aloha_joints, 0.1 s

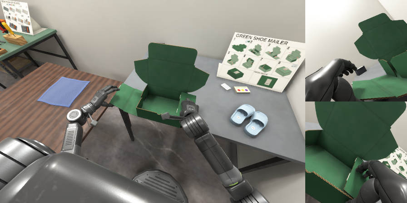R joints 23 11 -50 114 -11 -81 47, 440 7 90, 25 8 -97, 96 11 25, 84, tips 14 0 125, 21 99 125, 5 101 124, -13 91 121, -27 92 108. L joints -10 15 34 95 106 -49 -79, 425 399 75, 74 -31 -60, -60 9 -79, 85, tips 15 4 124, 21 -96 125, 4 -97 125, -12 -97 122, -27 -94 107. Torso joints 320. Base. Head 20 51. Camera 68 28 624, 58 22 -79, 35 -94 -1
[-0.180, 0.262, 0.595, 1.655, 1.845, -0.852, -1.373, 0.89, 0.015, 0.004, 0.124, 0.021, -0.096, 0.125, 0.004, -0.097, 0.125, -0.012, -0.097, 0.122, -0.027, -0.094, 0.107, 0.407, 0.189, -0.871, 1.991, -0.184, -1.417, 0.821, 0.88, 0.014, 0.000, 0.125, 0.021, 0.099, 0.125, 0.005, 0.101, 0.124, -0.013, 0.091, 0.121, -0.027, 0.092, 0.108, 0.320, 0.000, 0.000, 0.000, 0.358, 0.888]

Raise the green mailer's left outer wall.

[-0.249, 0.360, 0.513, 1.826, 1.665, -0.642, -0.941, 0.88, 0.015, 0.003, 0.124, 0.021, -0.096, 0.125, 0.004, -0.097, 0.125, -0.012, -0.097, 0.122, -0.028, -0.097, 0.106, 0.406, 0.186, -0.869, 1.960, -0.156, -1.423, 0.814, 0.72, 0.015, 0.013, 0.126, 0.021, 0.088, 0.127, 0.005, 0.090, 0.125, -0.013, 0.091, 0.121, -0.027, 0.093, 0.107, 0.320, 0.000, 0.000, 0.000, 0.360, 0.886]
